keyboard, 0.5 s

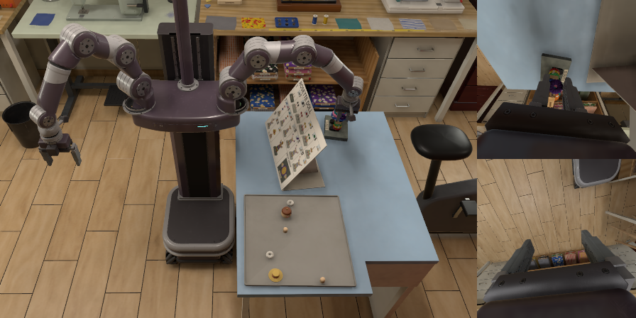R -625 1125 976, 0 100 0, 100 0 1, 94. L 475 1196 1307, 5 96 26, -98 0 18, 28. Base. Camera 1374, 1 75 66, 100 -1 0

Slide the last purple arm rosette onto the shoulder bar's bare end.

L> d6 r11 w22 q1 x9
